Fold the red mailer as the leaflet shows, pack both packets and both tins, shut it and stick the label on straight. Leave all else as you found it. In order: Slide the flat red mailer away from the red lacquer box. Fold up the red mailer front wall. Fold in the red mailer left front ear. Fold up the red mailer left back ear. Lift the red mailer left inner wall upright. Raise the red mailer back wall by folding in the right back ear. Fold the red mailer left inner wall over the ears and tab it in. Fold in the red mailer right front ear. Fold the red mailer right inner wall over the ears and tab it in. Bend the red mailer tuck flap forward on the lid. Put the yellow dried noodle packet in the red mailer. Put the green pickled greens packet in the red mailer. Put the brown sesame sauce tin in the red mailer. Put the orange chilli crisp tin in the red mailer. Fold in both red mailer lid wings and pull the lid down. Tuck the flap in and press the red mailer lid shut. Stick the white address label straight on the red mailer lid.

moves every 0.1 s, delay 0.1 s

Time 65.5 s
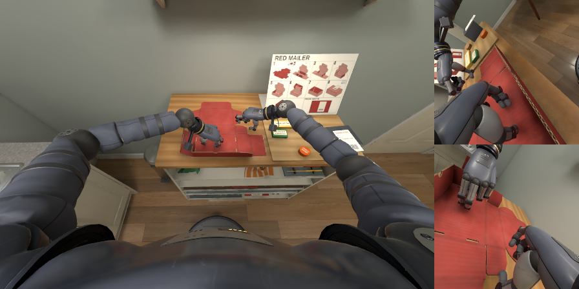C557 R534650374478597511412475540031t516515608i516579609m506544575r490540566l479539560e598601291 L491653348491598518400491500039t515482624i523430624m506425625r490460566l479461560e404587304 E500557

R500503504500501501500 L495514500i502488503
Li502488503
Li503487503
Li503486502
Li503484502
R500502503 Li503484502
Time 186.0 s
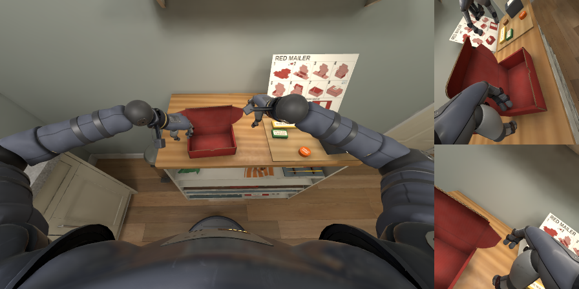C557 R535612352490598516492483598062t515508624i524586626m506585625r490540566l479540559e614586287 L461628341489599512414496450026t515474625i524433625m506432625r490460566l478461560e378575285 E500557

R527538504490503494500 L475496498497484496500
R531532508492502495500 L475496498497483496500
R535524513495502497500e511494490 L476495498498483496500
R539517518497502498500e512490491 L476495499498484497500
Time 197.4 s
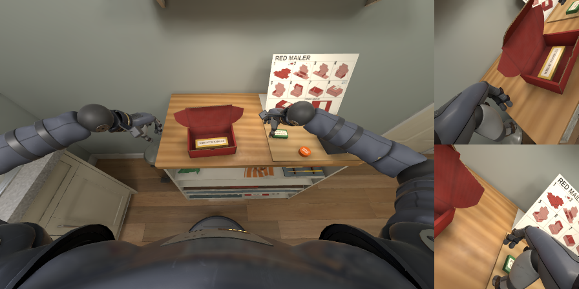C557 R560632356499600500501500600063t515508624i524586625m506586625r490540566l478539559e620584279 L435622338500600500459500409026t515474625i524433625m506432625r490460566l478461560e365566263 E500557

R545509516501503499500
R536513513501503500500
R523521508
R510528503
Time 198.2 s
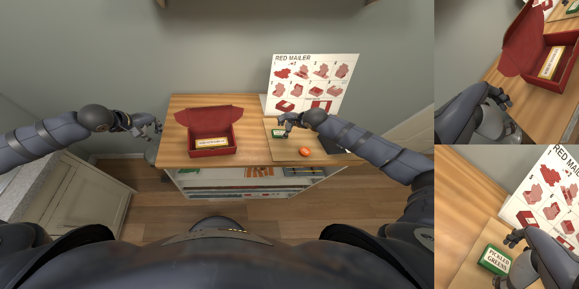C557 R580644363500600501505500600063t515508624i524586625m506586625r490540566l478539559e624584272 L435622338500600500459500409026t515474625i524433625m506432625r490460566l478461560e365566262 E500557

hold
R500505499
R499510499
R499511500
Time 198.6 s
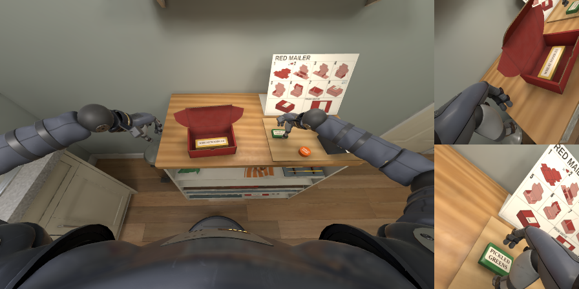C557 R580646363500600500506500600063t515508624i524586625m506586625r490540566l478539559e624584272 L435622338500600500459500409026t515474625i524433625m506432625r490460566l478461560e365566263 E500557

R499510500
R500510500
R500509500500501500500
R500505500
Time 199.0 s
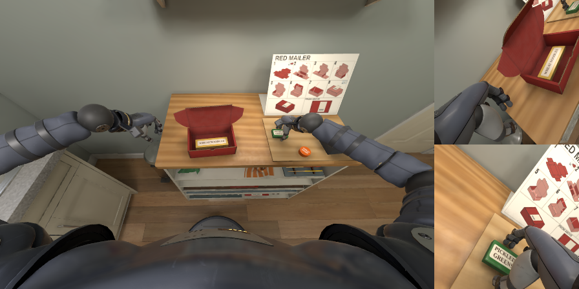C557 R579651363500600500506500600063t515508624i524586625m506586625r490540566l478539559e623586272 L435622338500600500459500409026t515474625i524433625m506432625r490460566l478461560e365567263 E500557

R500502500500500500500
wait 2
Rt500505500i499496500m500496500
Rt500506500i499495500m500495500
Ri500495500m500495500
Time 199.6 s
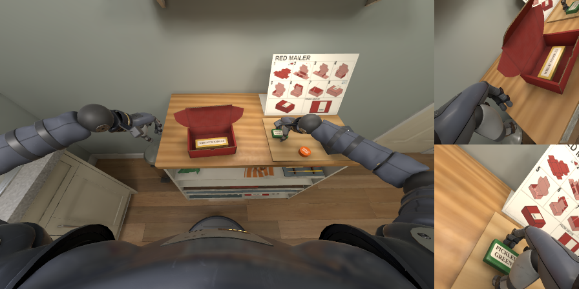C557 R579652363500600500506500600061t515509624i524585625m506585625r490540566l478539559e623587272 L435622338500600500459500409026t515474625i524433625m506432625r490460566l478461560e365567263 E500557

Rt500505500i500495500m500495500
Rt500504500i500495500m500495500
Rt500504500i500495500m500495500
Rt500504500i500495500m500495500
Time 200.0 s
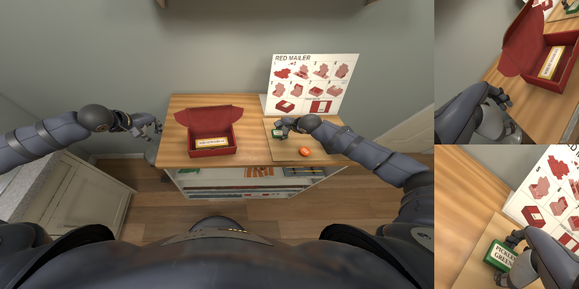C557 R579652363500600500506500600048t515515624i524578626m506579625r490540566l478539559e623587272 L435622338500600500459500409026t515474625i524433625m506432625r490460566l478461560e365567263 E500557

Rt500499500i500499500m500495500
Rt500501500i500499500m500499500
Rt500506499i500497499m500498499r500500499
R500500499t501512499i500495499m500497499r500500497l501500497
Rt501513498i499494499m500496498
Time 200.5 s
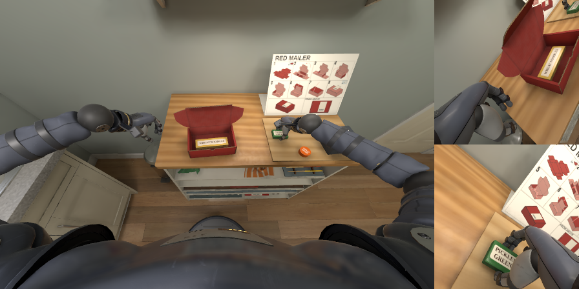C557 R579652363500600500506500600045t515515624i524576625m506576625r490540566l478539559e623587272 L435622338500600500459500409026t515474625i524433625m506432625r490460566l478461560e365567263 E500557

R500498500i499494499m500494498r500500497
R500492500i499493499m500494499r500500497l501501497
R500484500
R500474500r500500497
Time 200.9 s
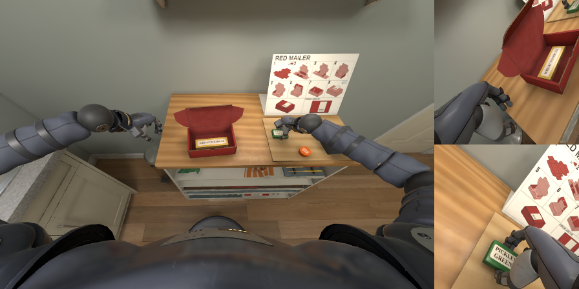C557 R579650363500600500506500600043t515517624i524575625m506576625r490540562l479539556e623586272 L435622338500600500459500409026t515474625i524433625m506432625r490460566l478461560e365567262 E500557

R499468499r500500497l500500498
R493469497500499500500e504487503
R485474494500497500500
R473480490500495500500r500501498l500501499
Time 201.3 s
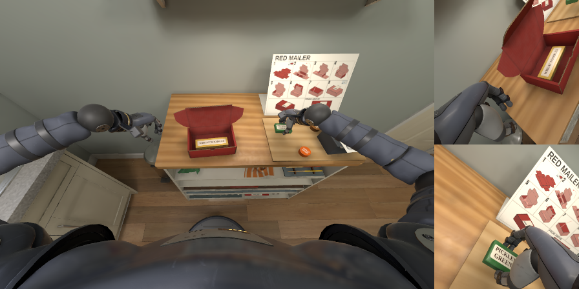C557 R578638362500600501505499600043t515517624i524575625m507575625r490540559l479540553e625582273 L435622338500600500459500409026t515474625i524433625m506432625r490460566l478461560e365567263 E500557

R462486486499493500500
R455491484499492500500
R452494484500493500500r499501499l500501499
R450497486500495500500
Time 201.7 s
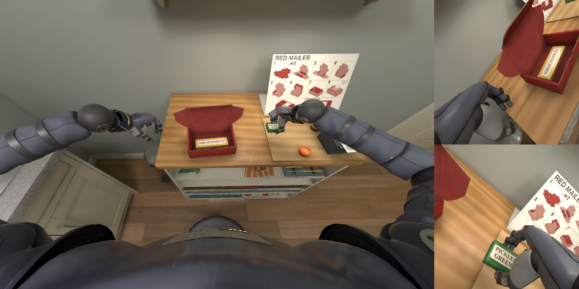C557 R563631357500600500496500600043t515517624i524575625m507575625r490541557l479541552e623582276 L435622338500600500459500409026t515474625i524433625m506432625r490460566l478461560e365567263 E500557

R449498488500496500500e478513523
R449499491r500502499e473513526
R448501494500499500500e468516527
R447501495e463517527
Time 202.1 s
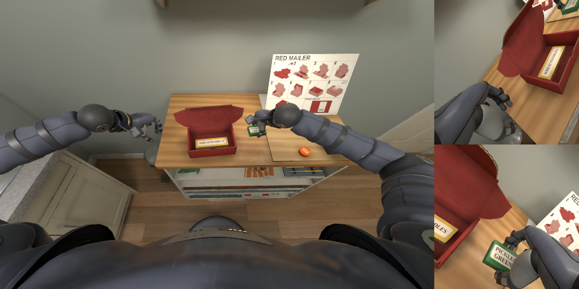C557 R540630351500600501490499599043t515517624i524575625m507575625r490542556l478542551e613588286 L435622338500600500459500409026t515474625i524433625m506432625r490460566l478461560e365567263 E500557

R448501495e460515526
R448501495e458513524
R448501495e456511522
R448501495e455509519
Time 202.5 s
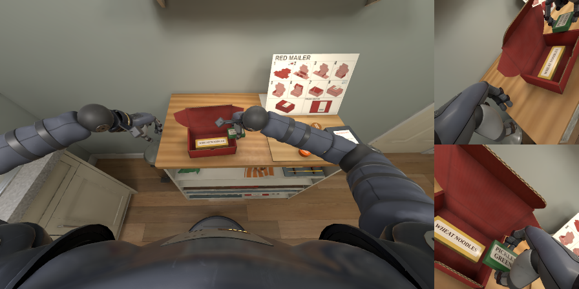C557 R517631349500600500489500599043t515517624i524575625m507575625r490543556l478542551e596595297 L435622338500600500459500409026t515474625i524433625m506432625r490460566l478461560e365566262 E500557

R448501495e453507517
R449502495e453506514
R451503495e454505510
R459508497e462504505
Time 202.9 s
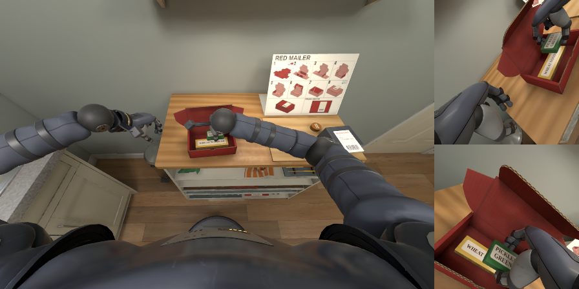C557 R494631347500600500489500599043t515517624i524575625m507575625r490543556l478542551e575598305 L435622338500600500459500409026t515474625i524433625m506432625r490460566l478461560e365567263 E500557

R470514500e473505501
R484524502e486508497
R494529504
R499525503
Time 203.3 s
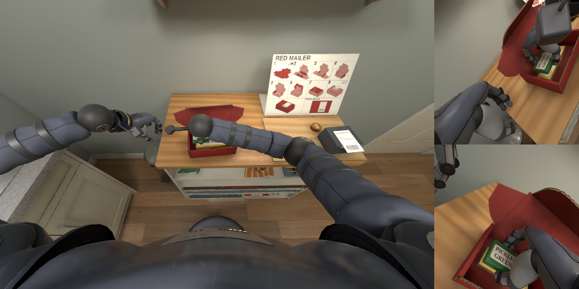C557 R480638347500600500490500599043t515517624i524575625m507575625r490543556l478542551e562601306 L435622338500600500459500409026t515474625i524433625m506432625r490460566l478461560e365567263 E500557

R501517502
R501512500
R500509500
R500505500
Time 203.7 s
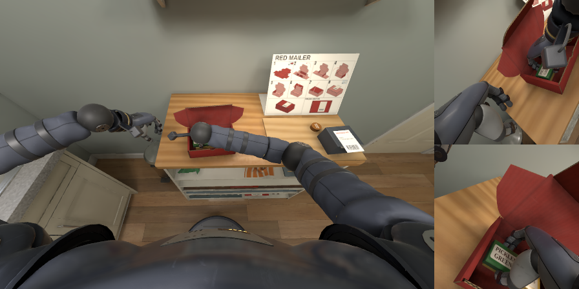C557 R480647348500600500489500599043t515517624i524575625m507575625r490543556l478542551e561604303 L435622338500600500459500409026t515474625i524433625m506432625r490460566l478461560e365566262 E500557

hold
hold
Rt500509499i500495500m500496499
Rt500503500i500498500m500499500
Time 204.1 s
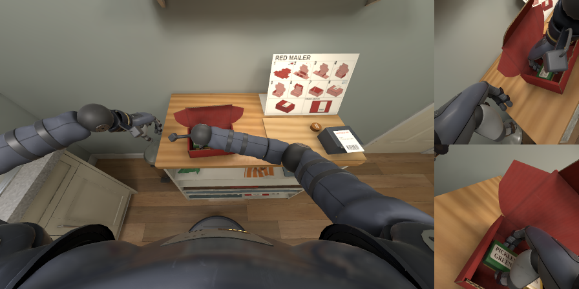C557 R480648348500600500489500599043t515517624i524575625m507575625r490543556l478542551e561604303 L435622338500600500459500409026t515474625i524433625m506432625r490460566l478461560e365566262 E500557

Rt500499500i500501500m500501500
Rt500498500i500502500m500502500
Rt500497500i500503500m500503500
Rt500496500i500504500m500504500
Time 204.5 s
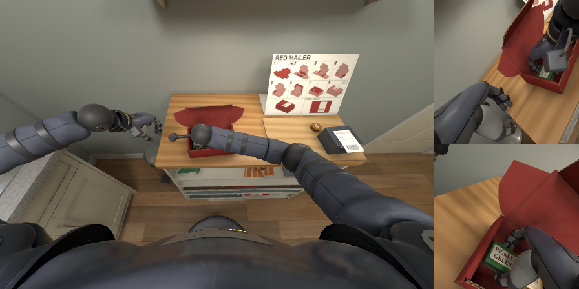C557 R480648348500600500489500599047t515515624i524577626m507577625r490543556l478542551e561604303 L435622338500600500459500409026t515474625i524433625m506432625r490460566l478461560e365566262 E500557

Rt500494500i500508500m500508500r500498504l500498504
Rl500499503
Rr500498507l501498506
Rr500500504
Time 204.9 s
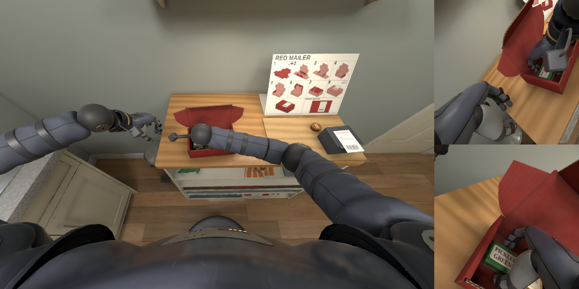C557 R480648348500600500489500599060t515509624i524584626m507585625r490541559l478540554e561604303 L435622338500600500459500409026t515474625i524433625m506432625r490460566l478461560e365566263 E500557

R500499500r500500504l500500503
R500494499r500500502l500500502
R500486498r500500502l500500502
R501474497r500500502
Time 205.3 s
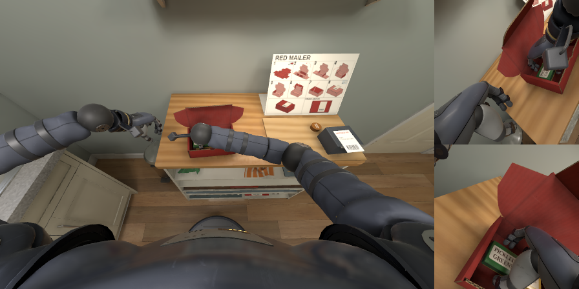C557 R479646347500600500489500599062t515508624i524585626m507586625r490541564l478539558e561604303 L435622338500600500459500409026t515474625i524433625m506432625r490460566l478461560e365566262 E500557

R503466495e502487509
R511468495500501499500r500499501
R522476497500503497500
R536487501499504496500
